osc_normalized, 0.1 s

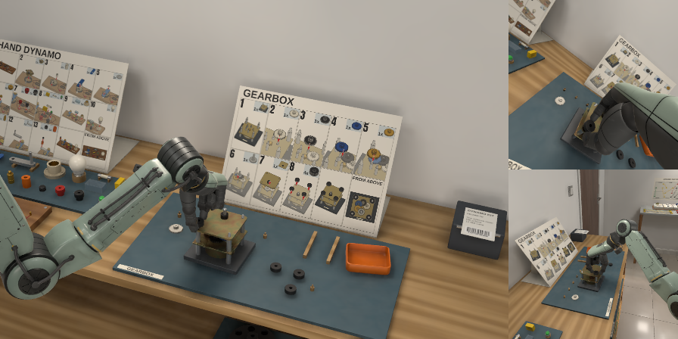R 489 -304 982, 1 0 -100, 99 -13 1, 15, tips 20 33 148, 20 80 150, 8 54 76, -13 51 67. Camera -777 -712 1944, 83 19 -53, 25 -97 4

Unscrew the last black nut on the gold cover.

[0.000, 0.000, 0.000, 0.001, -0.006, -0.224, 0.74, 0.000, 0.000, 0.000, -0.006, 0.005, 0.001, 0.000, -0.003, 0.022, 0.000, -0.003, 0.017]
